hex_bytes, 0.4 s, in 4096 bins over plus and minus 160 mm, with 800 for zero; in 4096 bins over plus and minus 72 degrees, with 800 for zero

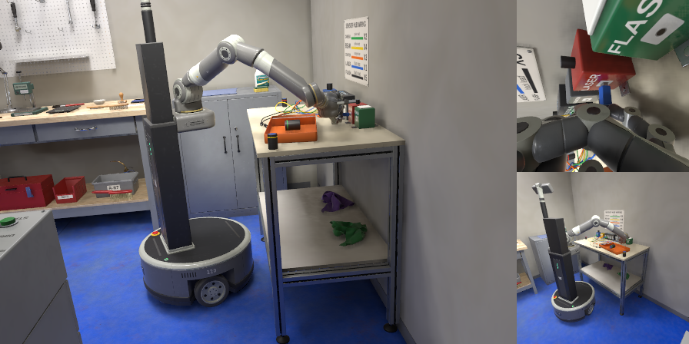R 347 361 1965, 55 42 72, -19 90 -39, 0, tips 0 -1 164, 30 -53 61, 0 16 174, -30 -54 60. Base. Camera 1274, -2 30 95, 100 8 0

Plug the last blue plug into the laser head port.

83D7FA830800800800FFF800800800800800800800800800800800800800800800
